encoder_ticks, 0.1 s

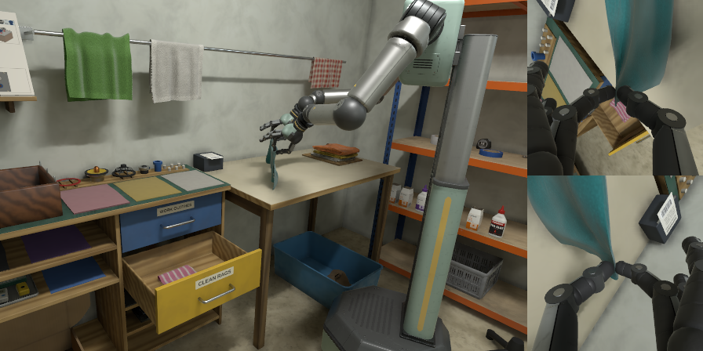R joints 29 32 -40 82 -34 -39 54, 685 -188 953, 60 20 -77, 70 33 63, 0, tips 0 -11 144, 23 78 145, 0 7 145, -23 78 145. L joints 27 28 -63 99 -5 -62 80, 576 47 949, 64 -12 -76, -76 -16 -62, 0, tips 0 11 144, 23 -78 145, 0 -7 145, -23 -78 145. Torso joints 934. Base. Camera 54 1472 1286, 36 -89 -29, -92 -39 6
2384,2412,1598,2978,1660,1604,2659,0,0,-11,144,23,78,145,0,7,145,-23,78,145,2351,2366,1329,3180,1994,1342,2962,0,0,11,144,23,-78,145,0,-7,145,-23,-78,145,934,0,0,2048

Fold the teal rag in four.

2384,2407,1594,2966,1692,1633,2639,0,0,-5,142,23,78,145,0,-1,142,-23,77,145,2379,2377,1280,3170,2060,1349,2942,0,0,4,141,23,-78,145,0,1,142,-23,-78,146,934,0,0,2048
